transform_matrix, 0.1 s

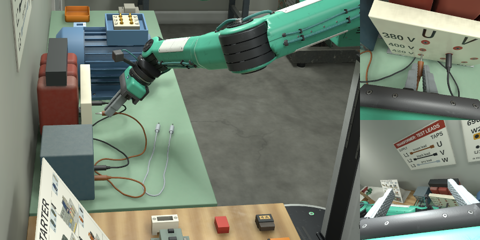R 506 -177 545, 83 51 -22, 44 -85 -31, 110. L 702 1 90, 63 -5 -78, -8 -100 0, 11. Camera 876 1427 871, -22 -84 -49, -97 22 5
right matrix: 0.346 0.437 0.830 0.506 -0.156 -0.846 0.510 -0.177 0.925 -0.306 -0.225 0.545; gripper: 0.110
left matrix: 0.775 -0.080 0.627 0.702 -0.063 -0.997 -0.049 0.001 0.629 -0.001 -0.778 0.090; gripper: 0.011

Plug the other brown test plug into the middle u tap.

right matrix: 0.345 0.437 0.830 0.506 -0.155 -0.846 0.510 -0.177 0.926 -0.305 -0.224 0.545
left matrix: 0.775 -0.080 0.627 0.709 -0.063 -0.997 -0.049 0.001 0.629 -0.001 -0.777 0.090; gripper: 0.000
